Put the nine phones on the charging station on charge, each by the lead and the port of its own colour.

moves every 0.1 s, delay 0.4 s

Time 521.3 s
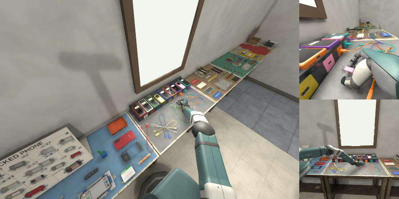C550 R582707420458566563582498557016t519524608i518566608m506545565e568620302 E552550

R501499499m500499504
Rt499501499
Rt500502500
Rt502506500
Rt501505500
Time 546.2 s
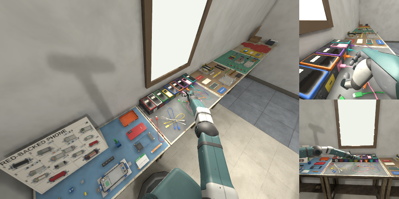C550 R594688430462571560583498556017t517525607i517569607m506544574e573620302 E552550

hold
hold
hold
hold
hold
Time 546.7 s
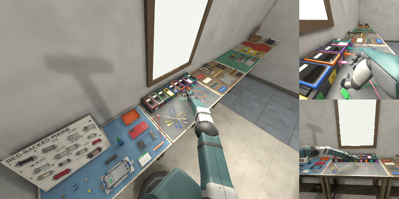C550 R593688429462571559583498556017t517525607i517569607m506544574e572620301 E552550

R490513495500499500500
R482527491500498500500
R479533491500498500500
R484530493500498500500
R491526495
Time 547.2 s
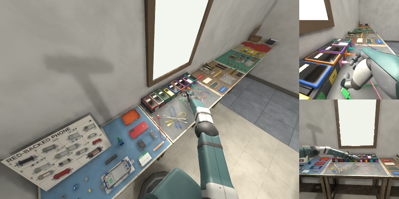C550 R592690429462571559583498556017t517525607i517569607m506544574e571620301 E552550

R496521498
R499515499
R500509500
R500504500
hold
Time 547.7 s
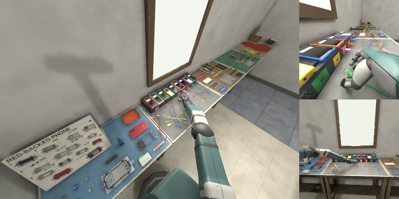C550 R585706426460571558581498558017t517525607i517569607m506544574e569628301 E552550

hold
Rt500501500i500499500
Rt501505500i501495501
hold
Rt500499500i501495500
